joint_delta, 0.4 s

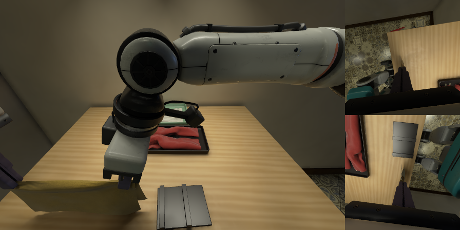R joints 112 10 -87 106 111 -73 6, 315 103 171, -1 30 -95, -100 -2 0, 2. L joints 101 82 -74 124 -72 112 137, 318 359 166, -1 0 -100, 100 2 -1, 2. Torso joints 316. Base. Head 0 34. Camera 158 0 453, 82 0 -57, 0 -100 0

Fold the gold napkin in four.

R495500495500494503498498 L495501497502494494499498 B500500500 E500501
